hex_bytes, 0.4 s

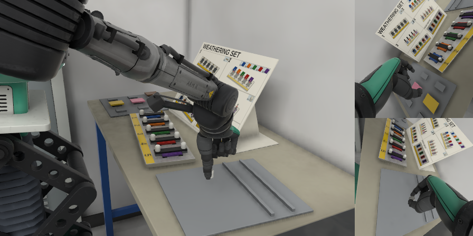R 69 333 574, 1 100 -1, 25 0 97, 3, tips 15 33 124, 16 56 125, 7 44 64, -10 42 57, -22 41 52. L -195 258 1177, 0 100 0, -99 0 10, 35, tips 15 -12 124, 15 -81 126, 7 -43 74, -10 -40 66, -21 -39 60. Base. Camera 413, 0 35 94, 100 0 0

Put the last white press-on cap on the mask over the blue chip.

A1BC007F7800800800FFF8008008008008008008008008008028157F2800800800800800800800800800A1B800800800800800800800800800800800800800800800800800800
